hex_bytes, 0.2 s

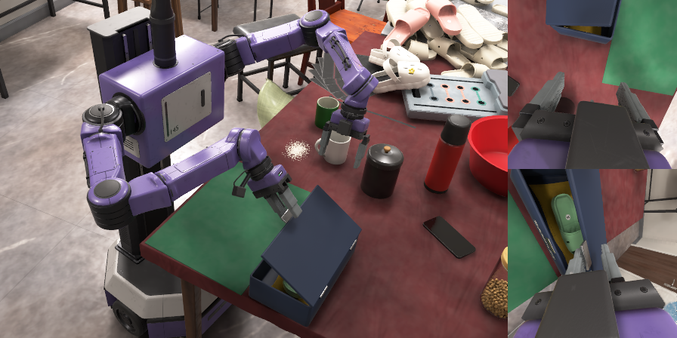R 131 921 920, 58 73 -35, 63 -68 -38, 32. L 279 902 1127, -15 95 -26, -86 0 51, 94. Base. Camera 1114, 3 65 76, 100 -4 0

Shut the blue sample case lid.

7F86978A381F7FB7FF9BC800800800800800800000800800800
